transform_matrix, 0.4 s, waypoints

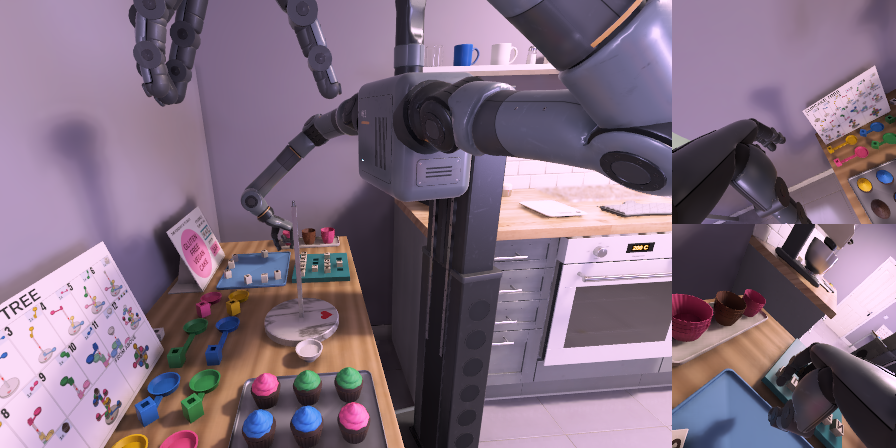R 314 -463 69, 0 1 -100, -100 4 0, 17, tips 17 23 123, 26 69 125, 6 44 75, -13 40 67. L 391 463 571, 0 0 -100, -100 0 0, 96, tips 17 13 122, 29 -106 123, 6 -107 125, -18 -107 121. Base. Camera 395 752 549, -21 -93 -31, -97 23 -3
right matrix: -0.041 -0.999 -0.004 0.314 -0.999 0.041 0.011 -0.463 -0.011 0.004 -1.000 0.069; gripper: 0.017; thumb: 0.017 0.023 0.123; index: 0.026 0.069 0.125; middle: 0.006 0.044 0.075; ring: -0.013 0.040 0.067
left matrix: 0.000 -1.000 0.001 0.391 -1.000 0.000 0.000 0.463 0.000 -0.001 -1.000 0.571; gripper: 0.096; thumb: 0.017 0.013 0.122; index: 0.029 -0.106 0.123; middle: 0.006 -0.107 0.125; ring: -0.018 -0.107 0.121
base: 0.000 0.000 0.000

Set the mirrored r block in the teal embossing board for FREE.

right matrix: 0.206 -0.979 0.000 0.388 -0.979 -0.206 -0.002 -0.537 0.002 0.001 -1.000 0.058; index: 0.025 0.069 0.125; middle: 0.006 0.044 0.074; ring: -0.013 0.040 0.066
left matrix: 0.000 -1.000 0.000 0.391 -1.000 0.000 -0.001 0.464 0.001 0.000 -1.000 0.571
